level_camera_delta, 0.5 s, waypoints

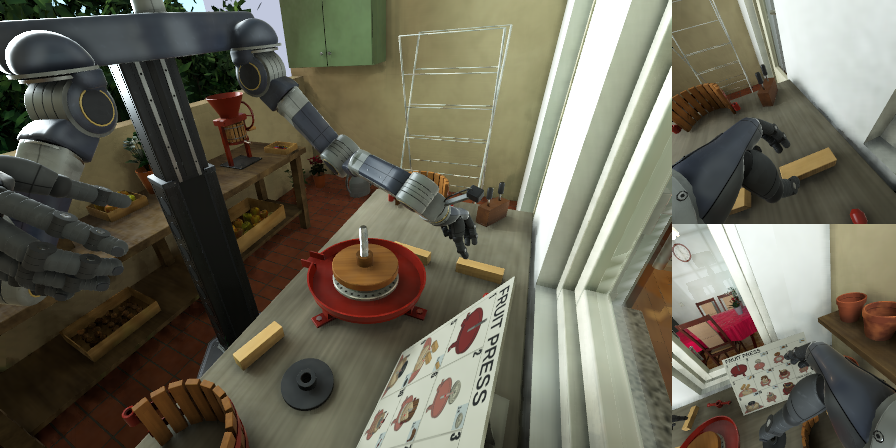R -225 139 256, 69 62 36, 47 -1 -88, 96, tips 15 -12 123, 21 106 124, 4 106 125, -13 107 122, -28 104 102. L 286 485 630, 35 91 -21, -52 0 -85, 44, tips 15 -17 124, 24 -76 125, 6 -76 125, -10 -40 66, -21 -39 59. Base. Camera 563, -4 53 85, 100 8 0

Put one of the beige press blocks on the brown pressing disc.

R500500500500500500500 L501553500500501500499t500500500i500500500m500499500r500500500l500500500
